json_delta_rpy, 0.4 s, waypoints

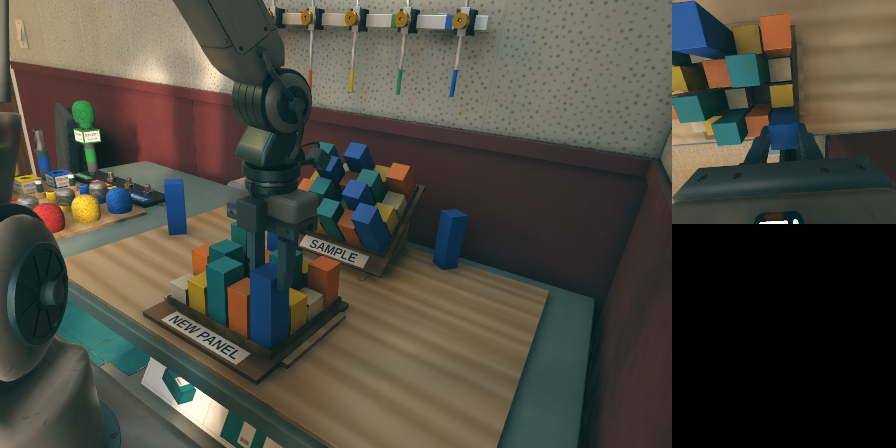R 372 4 133, 0 0 -100, 0 -100 0, 37. Base. Camera 10 -317 408, 79 49 -38, 55 -83 7

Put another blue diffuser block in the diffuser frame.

{"arm": {"position": {"x": -0.7, "y": 0.3, "z": -1.0}, "rotation": {"roll": -0.2, "pitch": -0.1, "yaw": 0.0}, "grip": 0.20}, "base": {"forward": 0.1, "left": 0.0, "turn_left": 0.0}}
